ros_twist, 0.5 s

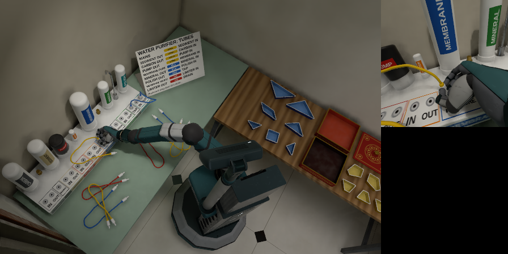R 474 600 74, -8 81 -59, 100 9 0, 0, tips 19 33 107, 18 58 109, 6 34 92. Base. Camera -260 534 1580, 38 -26 -89, -37 -92 11

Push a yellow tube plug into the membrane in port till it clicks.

twist: {linear: {x: -0.005, y: -0.010, z: -0.011}, angular: {x: 0.01, y: -0.07, z: 0.02}}
gripper: {position: 0.000}
thumb: {thumb_x: 0.000, thumb_y: 0.000, thumb_z: 0.000}
index: {index_x: 0.000, index_y: 0.000, index_z: 0.000}
middle: {middle_x: 0.000, middle_y: 0.000, middle_z: 0.000}
cmd_vel: {linear: {x: 0.000, y: 0.000}, angular: {z: 0.000}}
